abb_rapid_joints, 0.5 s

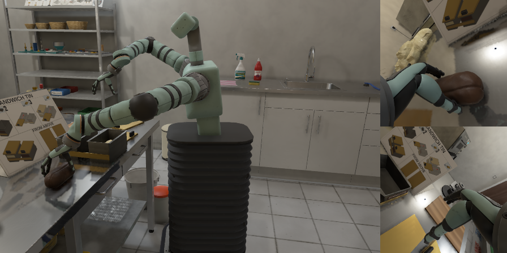R joints 117 59 -94 113 -130 81 -119, 520 -100 241, 0 0 -100, 100 0 0, 81, tips 13 -10 103, 18 89 104, 3 90 105. L joints 62 77 -70 95 66 -61 87, 567 403 36, -1 0 -100, -93 -36 1, 80, tips 13 7 104, 18 -84 106, 3 -88 105. Torso joints 231. Base. Camera 90 1442 538, -1 -96 -29, -100 1 2
T_ROB_R: MoveAbsJ [116.9,59.4,-93.9,112.9,-129.6,81.5,-119.0], vmax, fine, tool0;
T_ROB_R: g_MoveTo 80.6;
T_ROB_R: Set_thumb [12.6,-10.3,103.3];
T_ROB_R: Set_index [17.8,89.0,104.3];
T_ROB_R: Set_middle [3.4,89.6,105.3];
T_ROB_L: MoveAbsJ [61.6,77.4,-70.1,94.8,65.8,-61.0,87.5], vmax, fine, tool0;
T_ROB_L: g_MoveTo 80.2;
T_ROB_L: Set_thumb [13.0,6.7,104.1];
T_ROB_L: Set_index [17.6,-84.2,105.8];
T_ROB_L: Set_middle [3.2,-87.9,105.2];
Set_torso [231.4];
Set_base [0.0,0.0,0.0];

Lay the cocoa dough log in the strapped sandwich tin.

T_ROB_R: MoveAbsJ [116.9,59.3,-93.9,112.8,-129.6,81.5,-119.1], vmax, fine, tool0;
T_ROB_L: MoveAbsJ [59.7,75.5,-70.3,92.9,62.7,-59.0,88.1], vmax, fine, tool0;
T_ROB_L: g_MoveTo 69.8;
T_ROB_L: Set_thumb [12.5,0.3,104.6];
T_ROB_L: Set_index [17.4,-83.5,105.9];
T_ROB_L: Set_middle [3.3,-81.8,105.3];
Set_base [0.0,0.1,0.0];
